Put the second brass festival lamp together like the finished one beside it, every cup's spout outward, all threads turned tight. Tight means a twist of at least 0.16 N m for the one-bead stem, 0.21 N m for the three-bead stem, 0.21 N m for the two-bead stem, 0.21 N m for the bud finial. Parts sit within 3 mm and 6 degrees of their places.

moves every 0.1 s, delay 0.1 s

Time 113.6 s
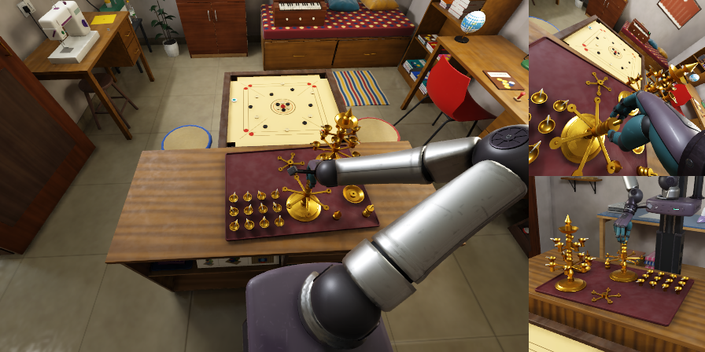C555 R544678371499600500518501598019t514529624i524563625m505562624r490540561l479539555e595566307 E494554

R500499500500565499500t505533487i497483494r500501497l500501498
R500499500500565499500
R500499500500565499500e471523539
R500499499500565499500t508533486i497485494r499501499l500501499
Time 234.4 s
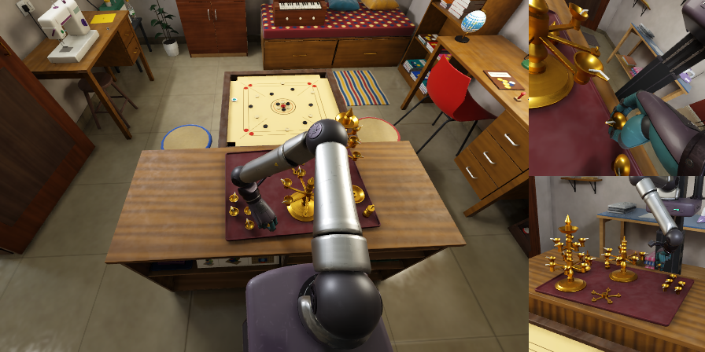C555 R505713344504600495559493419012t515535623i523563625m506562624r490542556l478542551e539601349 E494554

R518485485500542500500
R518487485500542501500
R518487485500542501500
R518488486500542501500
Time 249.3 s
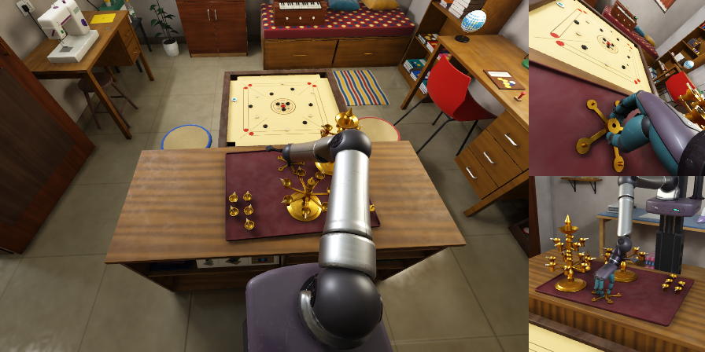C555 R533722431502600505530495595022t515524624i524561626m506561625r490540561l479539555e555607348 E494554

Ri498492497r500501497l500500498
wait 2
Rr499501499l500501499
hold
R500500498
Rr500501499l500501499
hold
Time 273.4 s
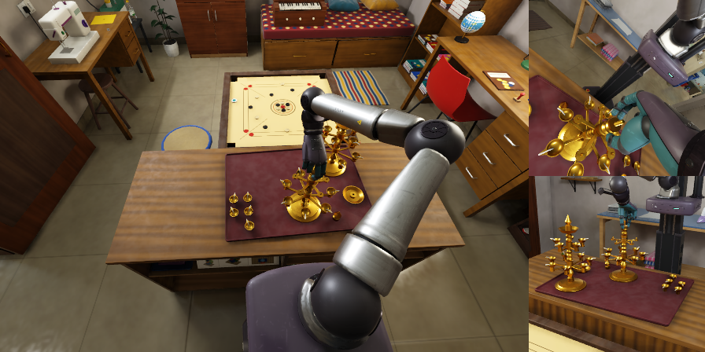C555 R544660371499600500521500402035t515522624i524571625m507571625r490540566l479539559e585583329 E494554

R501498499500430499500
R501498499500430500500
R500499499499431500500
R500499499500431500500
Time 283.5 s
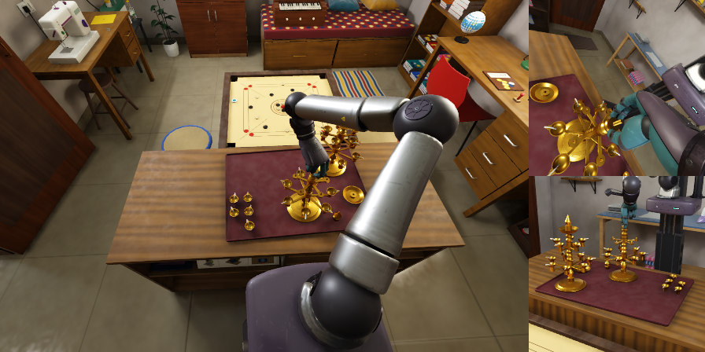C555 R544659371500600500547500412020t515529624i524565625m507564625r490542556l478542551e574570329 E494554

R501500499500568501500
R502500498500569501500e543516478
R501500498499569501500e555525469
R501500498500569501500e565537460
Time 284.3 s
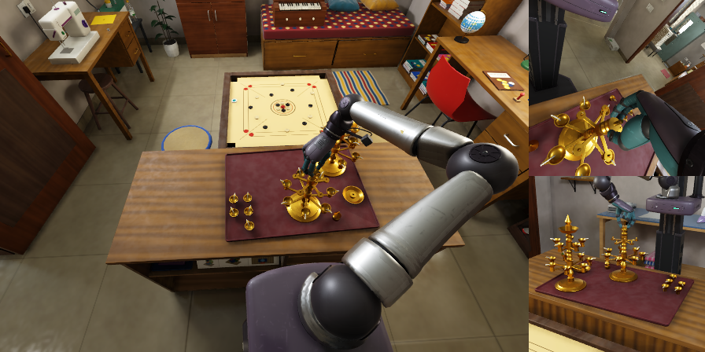C555 R544660371501600500412501452020t514529624i524564625m507564625r490542556l478542551e603585311 E494554

R500500498501569501500e520479444
R500500498501565501500
R500499498501546502500
R500499498501525501500
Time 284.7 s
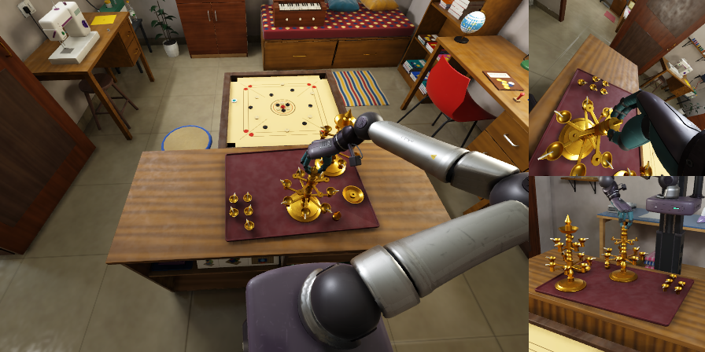C555 R544660371501600500404501528020t515529624i524565625m507564625r490542556l478542551e611580293 E494554

hold
hold
Rt504515496i499493498m499494498r500501500
hold
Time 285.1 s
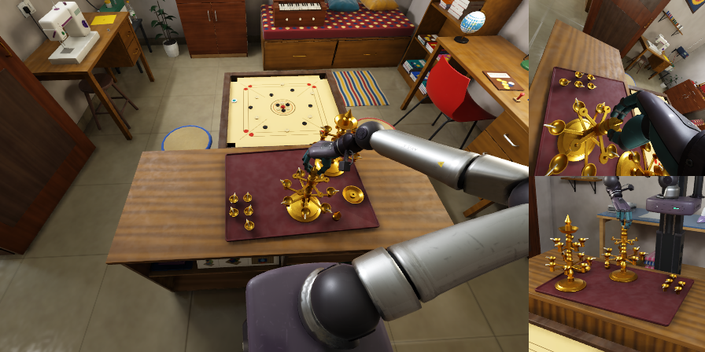C555 R544660371500600500412500548020t515530624i524565625m507564625r490542556l478542551e610575289 E494554

hold
R499500499500502500500t503512496i499494498m500496498
R499500499500504500500t501504499i500498499m500498499
R499500499500502500500t500499500i500501500m500501500
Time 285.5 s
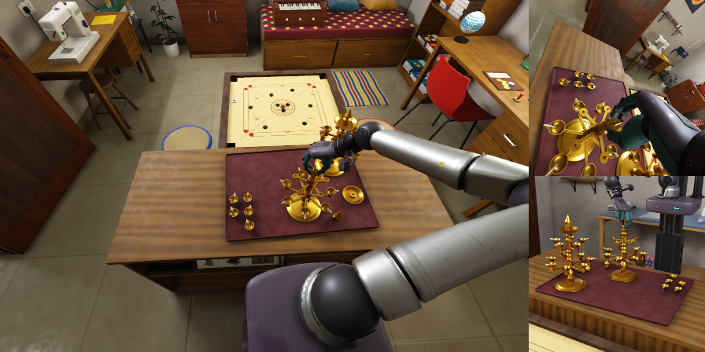C555 R544660371500600500413500549021t516529624i524565625m506565625r490543556l478542550e610574289 E494554

R499499499500495500500t500497500i500503500m500503500e504510502
R499499499500474500500t500495500i500505500m500505500
R499499499500453500500t500494500i500505500m500506500r500498503l500498504
R500500499500437500500i500503500m500504500r500497504l500499503
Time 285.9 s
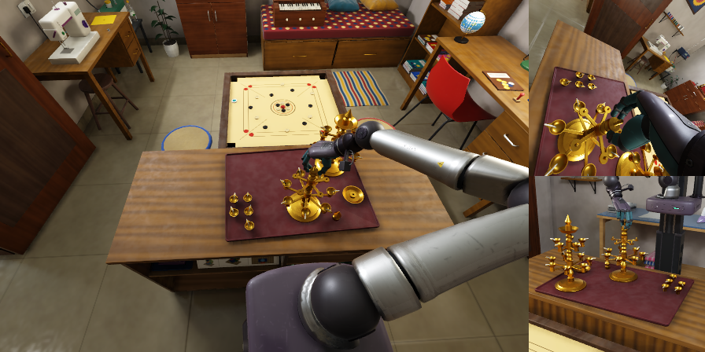C555 R544660371500600500410500543027t516526624i524569625m506568625r490543556l478542550e611577290 E494554

R500500499500431500500t500498500r500500505l501498505
R499500499500428500500r500500503l501499502
R499499499499428500500l500500502
R499499499499428500500r500500502l500500502
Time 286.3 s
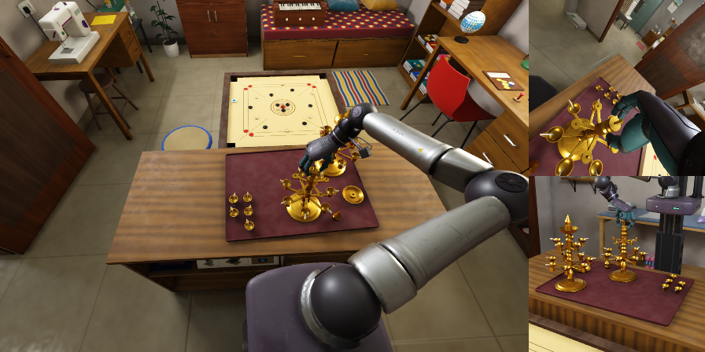C555 R544660371500600501405500470035t515522624i524572625m506572625r490541561l479540555e608592306 E494554

R499499499499428500500r500500502
R499499499499428499500r500500502l500500502e455490545
R499499499500427499500r500500502l500500502e449466537
R499498499500427499500r500500502e443445528
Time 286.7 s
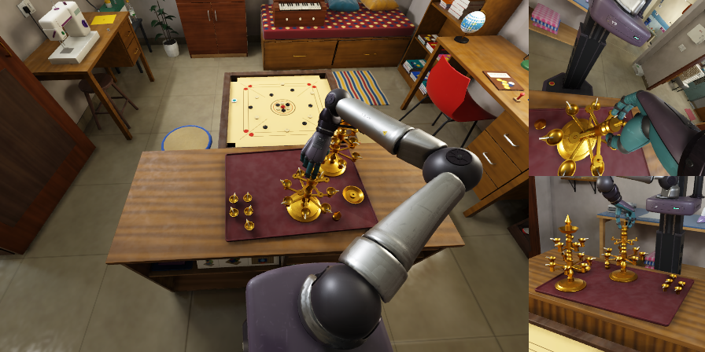C555 R544660371499600500458500409035t515522624i524572625m506572625r490541563l478540558e596594323 E494554

R499498499500428499500e440434517
R500497499500428499500r500499501e449443508
R501498499500428499500l501499501
R501498499499428499500
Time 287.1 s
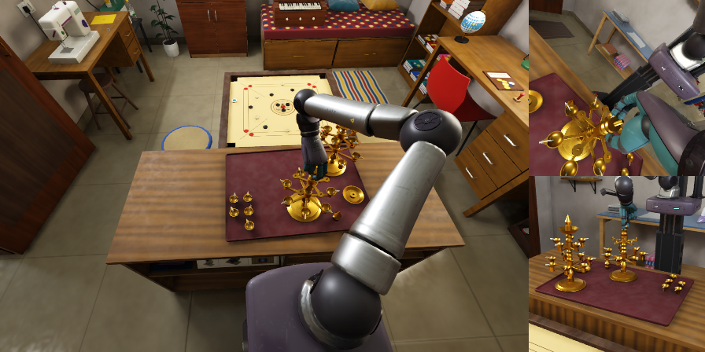C555 R544660371500600501540501408035t515522624i524572625m506572625r490541565l478540559e578575330 E494554

R501499499499429500500
R500499499500429500500
R500499499500429500500
R500499498500428500500e519478469
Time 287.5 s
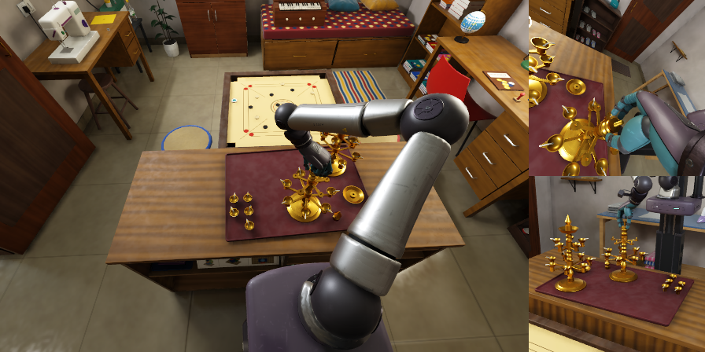C555 R544660371500600500595500468035t515522624i524572625m506572625r490540566l479539560e575566326 E494554

R500499498500428499500
R500499498501428500500e533484456
R499499498501429500500t500506500i499495500m501495500
R499499498501429500500t500512500i499489500m501489500e540493444
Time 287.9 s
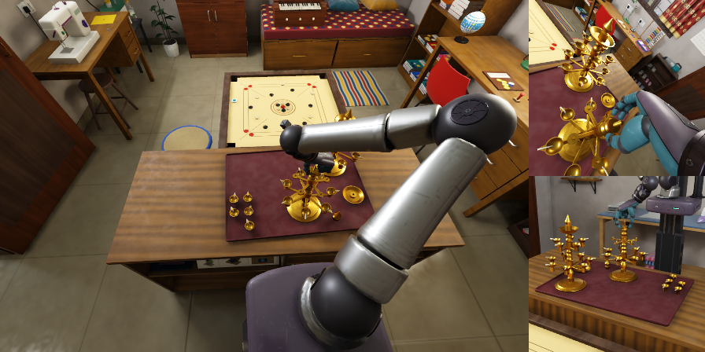C555 R544660371500600500587500549035t515522624i524572625m506572625r490540566l479539560e582559315 E494554

R500499498501432500500i500489500m500489500
R501498499501451500500t500504499i500499500m500500499l500500499
Rt500512496i499498498m499498498r500500497l500500498
Rt500520493i498493497m499493496l501500497
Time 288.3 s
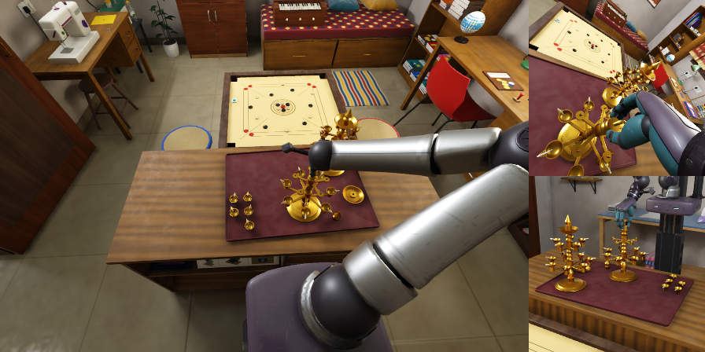C555 R544659371501600500529500596022t517528625i524565626m506565626r490540566l479539560e593556298 E494554

Rt500519493i498491496r500500497
Rt500521493i499488497m500490497r500500497l501501497
R501499500500504501500i499488497r500500497e502503503
R501499500500522501500t499521493r500500497l500500498e492502518
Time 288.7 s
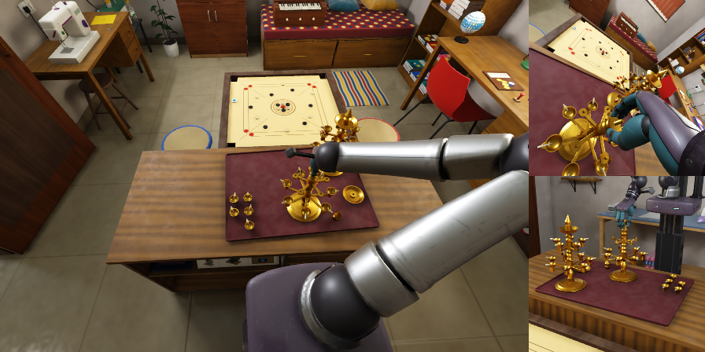C555 R544660371501600500521500598020t517530624i523565625m506565624r490540562l479539556e595556296 E494554

R500499500500543500500m500491496r500500497l500500498
R500499500500559500500l500500498e468503548
R501499500500565499500
R501499499500567499500t502522492i498491497r499501498l500501498
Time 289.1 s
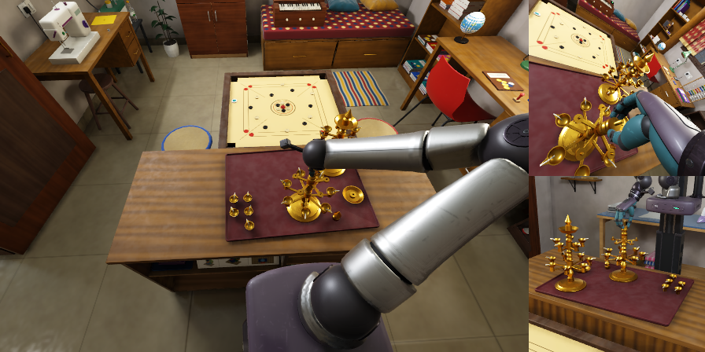C555 R544660371499600500556500583020t515529624i524564625m506565625r491540559l479540553e590557305 E494554

R501499499500567499500e468516546
R501499498499567499500
R501499498499567500500t504522492r500502499l500501499
R501499498499567500500
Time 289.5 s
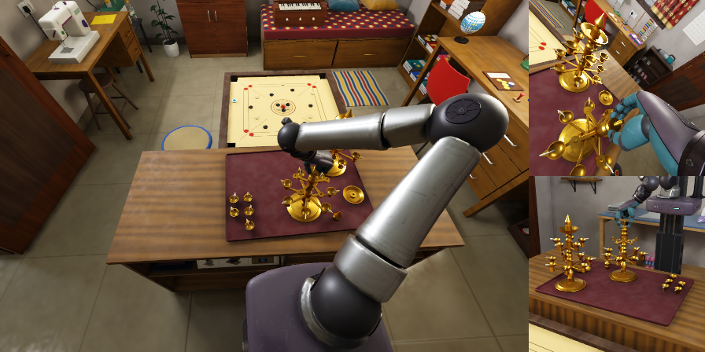C555 R544660371500600501598500521020t514529624i524563625m506565625r490541557l479540552e579562320 E494554

R501499498499567500500e490524524
R501499498499567500500
R501499498499567500500e493512512
R501499498500567500500
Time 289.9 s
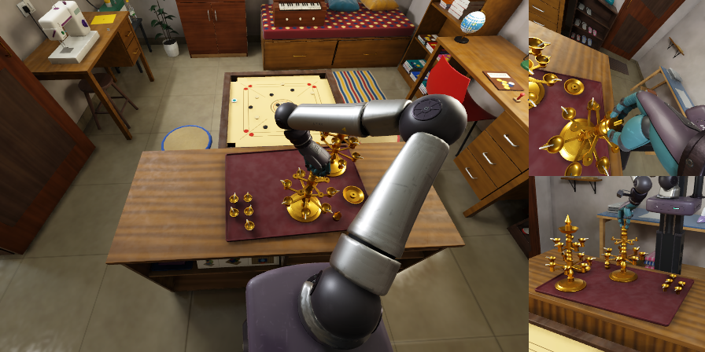C555 R544660371500600500584500446020t515529624i524564625m506565625r490542556l478541551e575569328 E494554

R500499498500567500500
R500499498500567500500e519513496
R500499498500567501500
R500499498500567501500e532509483
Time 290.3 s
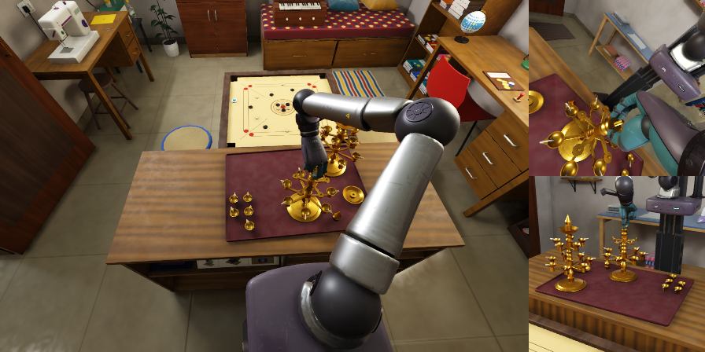C555 R544660371501600500522500402020t515529624i524564625m506565624r490542556l478541551e576572329 E494554

R500499498500567501500e544516475
R500500498500567501500e557528466
R500500499500567501500e565539457
R500499499501567501500e563539449
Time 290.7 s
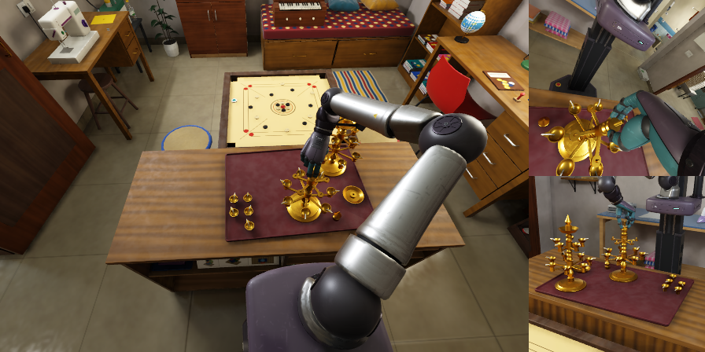C555 R544660371501600499447500415020t515529624i524564625m506565624r490542556l478541551e589576322 E494554

R500499499501568500500e554530444
R499499499501568500500
R499499499501568500500e529492442
R499499500502567500500e517476446
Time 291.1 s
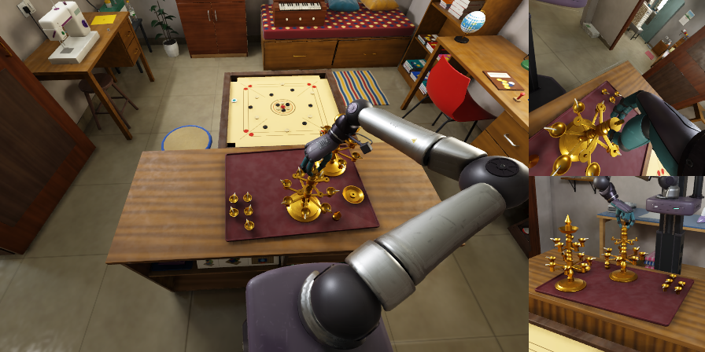C555 R544660371501600499403500476020t514530624i524564625m506565624r490542556l478541551e607586305 E494554

R499499500502563501500t504521493i498490497r500501500
R500499499502545501500
R500498499502525501500
hold
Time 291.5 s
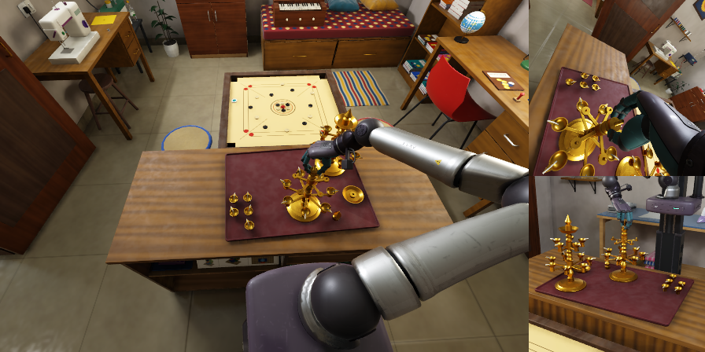C555 R544660371500600499411500546020t515529624i523564625m506565624r490543556l478541551e610576291 E494554

hold
hold
hold
R500499500500502500500t501511497i499494498m500495498
R500499500500503500500t499500500i500499500m500499500
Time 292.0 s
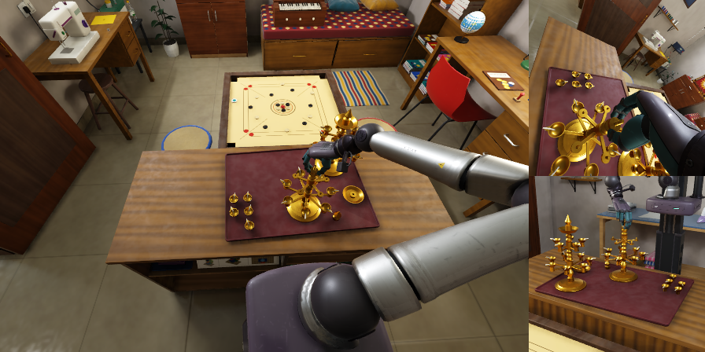C555 R544660371499600500415499553020t516529624i523564625m506565624r490543556l478541551e609573289 E494554

R500499500500501500500t500498500i500502500m500502500
R500499499500495500500t500496500i500504500m500504500
R500499499500476499500t500495500i500506500m500506500r500499502l500499501
R499500499500455499500i500505500m500504500r500500504l501497503
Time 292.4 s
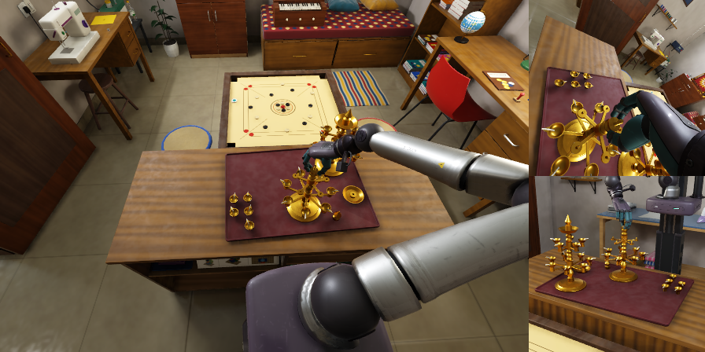C555 R544660371499600500415500553026t515526624i524567625m506567625r490543556l478541551e609573289 E494554

R499500499500439500500i500502500r500499504l501498505
R499500499500433501500
R499499499500431501500m500500501r500497504
R499499499500430500500r500498504l500500502
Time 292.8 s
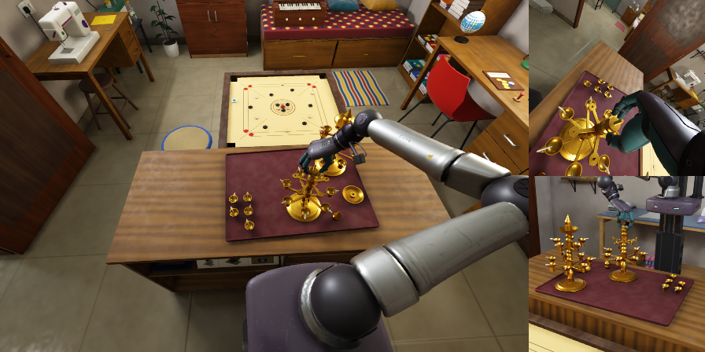C555 R544660371500600500400500497034t515523624i524571625m506571625r490542561l479539555e611589299 E494554

R499499498499430499500r500499504
R499499498499430499500l500500502
R499499499499431499500r500500502
R499499499500431499500l500500502e455481540
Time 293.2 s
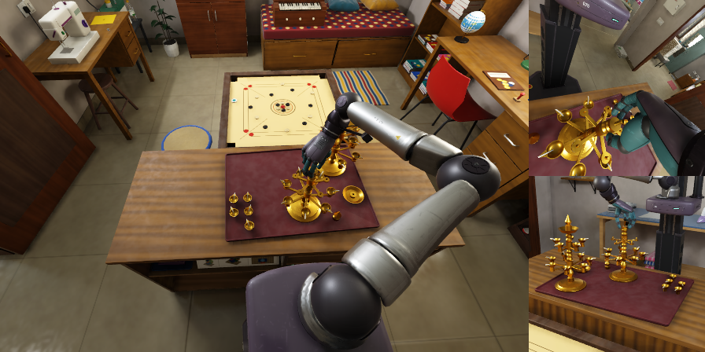C555 R544660371499600501433500426034t515522624i524571625m506571626r490540565l479539558e601595317 E494554

R499499499500431499500e449458532
R499498499500430499500e443440523
R499498498500431499500e444439514
R500498499499431499500e455449505
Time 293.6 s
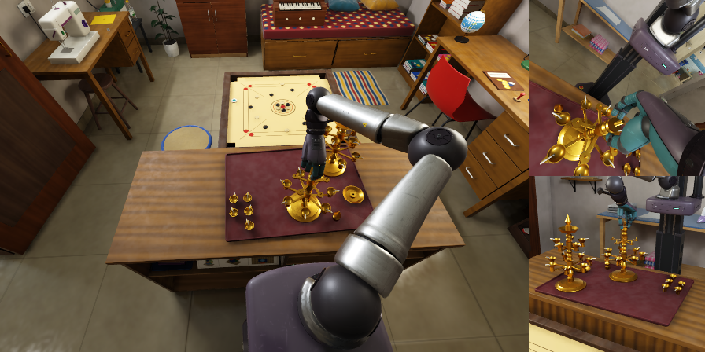C555 R544660371499600501507501400034t515522624i524571625m506571626r490540566l478539559e586584328 E494554

R501498499499431499500
R501499499499431499500
R500499499500431500500
R500499499500431500500
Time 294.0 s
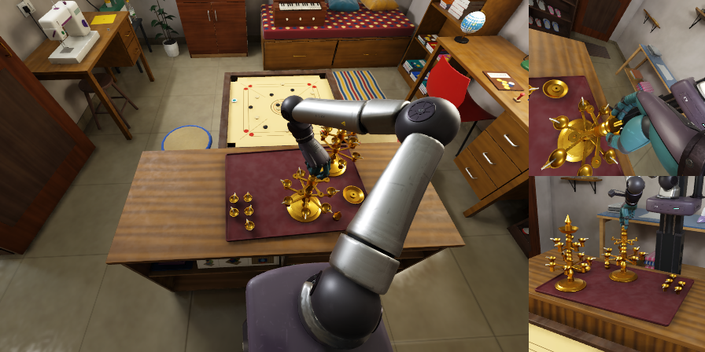C555 R545660371500600500576500435034t515522624i524571625m506571626r490540566l478539559e575570329 E494554

R500499499500431500500e513478475
R500499498500431500500
R500499498500431500500
R500499498500432500500e531483458
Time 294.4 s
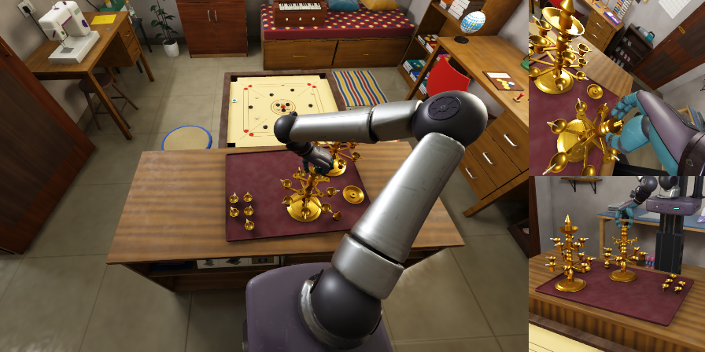C555 R544660371500600500599500510034t515522624i524571625m506571626r490540566l478539559e578562321 E494554

R500499498500432500500
R500499499501431500500t500504500i500495500m500494500
R500499498501431500500e539497444
R500499498501435501500t500504500i500495500m500494499
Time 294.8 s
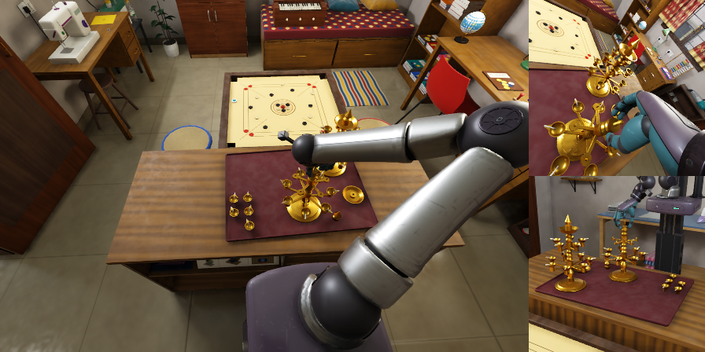C555 R544660371500600499562500578032t515523624i524570625m506570626r490540566l478539559e588557307 E494554

R500499499501454501500t500504500i500495500m500494499
R500498500502475501500i499500500m500499500
Rt500504500i500500499
Rt500511497i499493498m500495498r500500499l501500499
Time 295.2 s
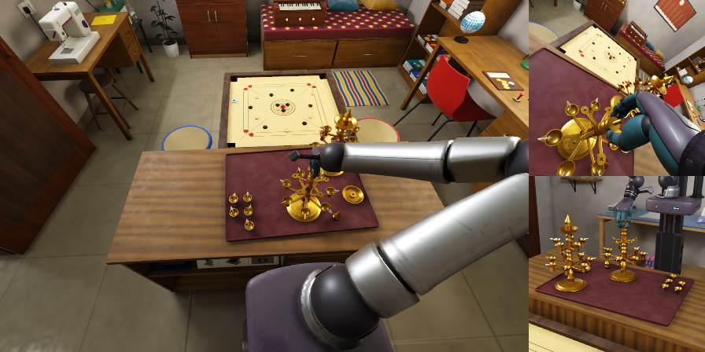C555 R544660371501600500507500600023t516527624i524566626m506564626r490540566l478539559e596556293 E494554

Rt502522492i499486496m499488494r500500497l501500497
Rt503532487i498482495m499483492
Rr500500497l501500497
Rt503528489i497485495m500486494r500500497l501501497
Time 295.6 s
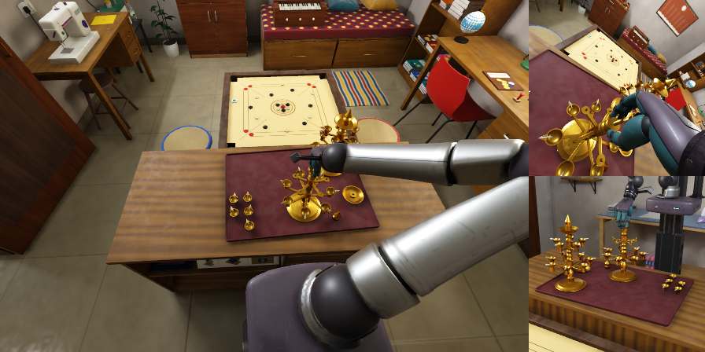C555 R544660371500600501505499600019t515529624i524564625m505563625r490540564l479539557e596557293 E494554

Rt502522492i498489496m500489496r500500497
Rr500500497l500500498
R500499499r500500497l500500498
hold
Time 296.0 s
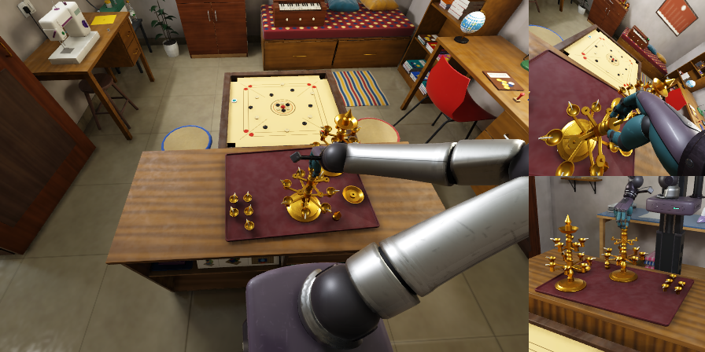C555 R544660371500600501505499600020t515529624i524564625m505563625r491540560l479540554e597557293 E494554

R500499499499511500500
R500499499499531500500t503523492r499501498l500501499e489502523
R500499499499549500500
R500499499500559500500
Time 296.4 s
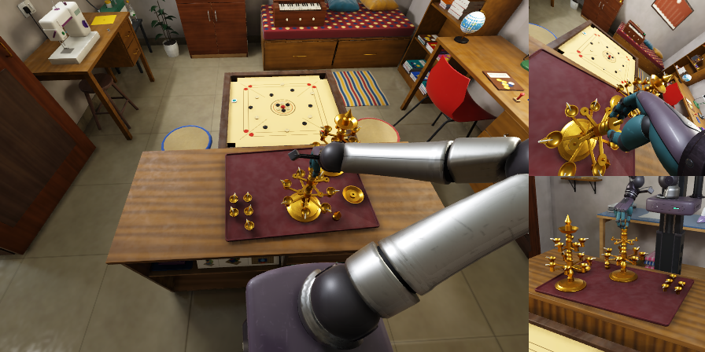C555 R544660371500600500517500599020t515529624i525564625m505563625r490540558l479540552e595557295 E494554

R500499499500563499500t504526490i497487496m500488494r500502499l500501499e465505552
R500499499500564499500t504529489i497486496m500486494
R500499499500564499500t505532487i497484495m500485493
R500499499500564499500r500501499e470518543
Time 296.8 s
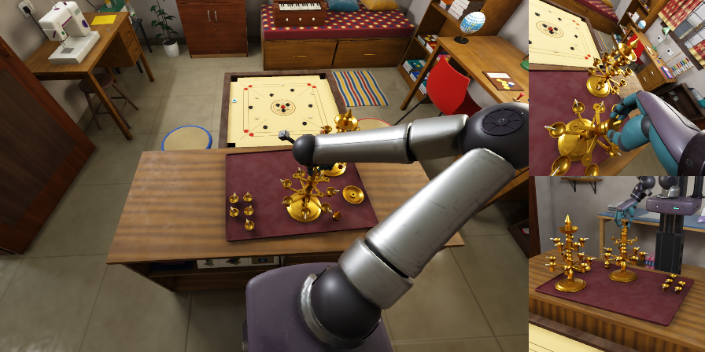C555 R544660371499600500577501564019t515528624i524563625m506562625r490542556l478541551e586558311 E494554

R500500499499564499500t505533486
R500500499499564499500
R500499499499564500500
R500499499499565500500
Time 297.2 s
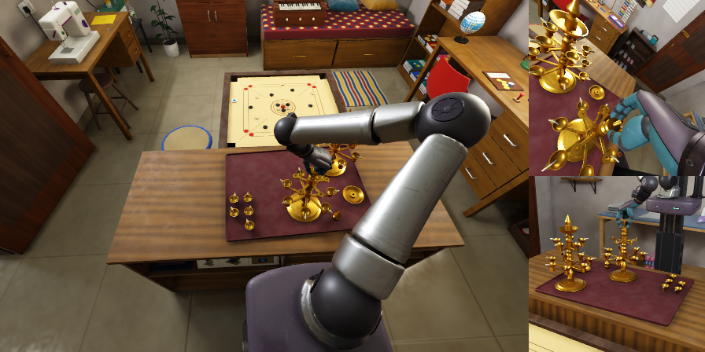C555 R544660371500600500600500496019t514529624i524563625m506562625r490543556l478541551e577564324 E494554

R501500499500565500500e497523517
R501500499500564500500
R501500499500564500500
R501500499500564501500
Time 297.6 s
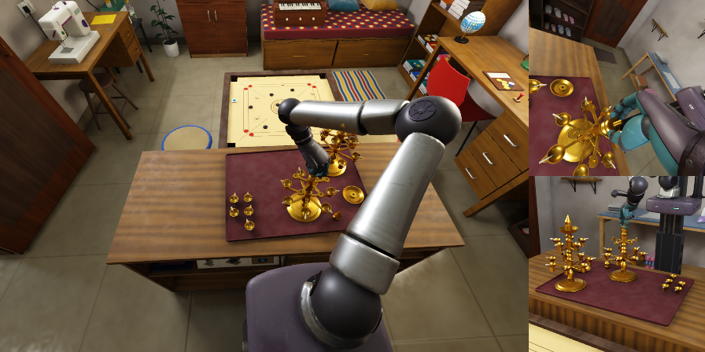C555 R544660371501600500571500429019t514529624i524563625m506563625r490543556l478541551e575571329 E494554

R501500499500565501500
R501500499500565501500
R501499499500558501500
R501499499500547501500
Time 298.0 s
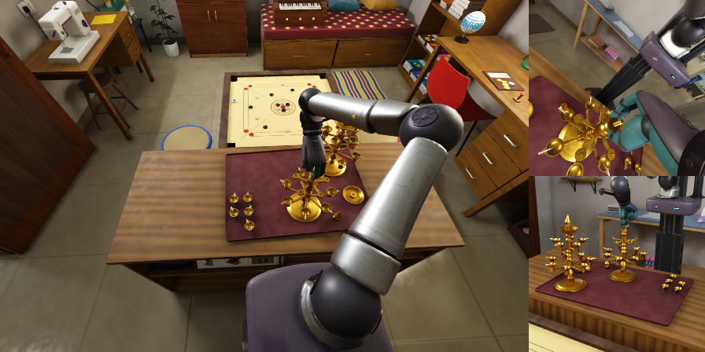C555 R544660371501600500504500400019t514529624i524563625m506562625r490543556l478541551e579574328 E494554

R501499499500536501500
R501500499500530500500e521507487
R501500499500528500500e527515485
R501500499500528501500t507532486i497484494e532521483
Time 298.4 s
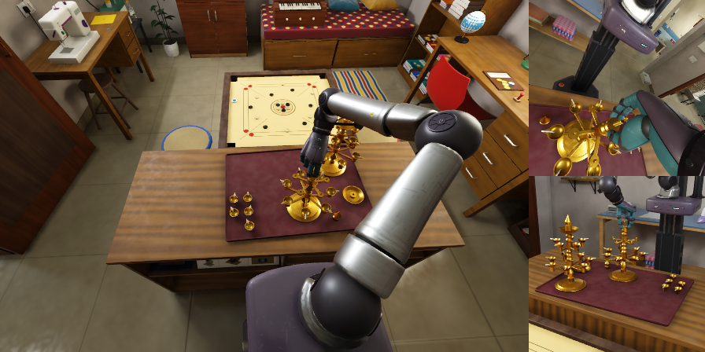C555 R544660371500600499458500409019t514529624i524563625m506563625r490543556l478541551e585575324 E494554

R501500499501527501500e533523481
R501499499501527500500e532525480
R501499498501527500500e529521478
R501499498501528500500e527519477
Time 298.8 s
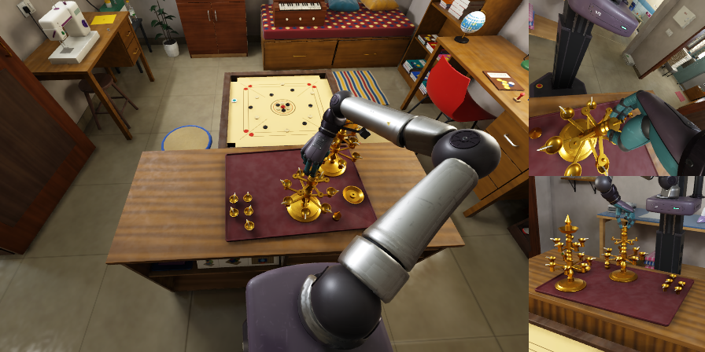C555 R544660371500600499432500427019t515529624i524563625m506562625r490543556l478541551e595582318 E494554

R501499498501528501500e524514477
R501499498501527500500
R501499498500527500500e518506477
R501499498500527500500e517507477
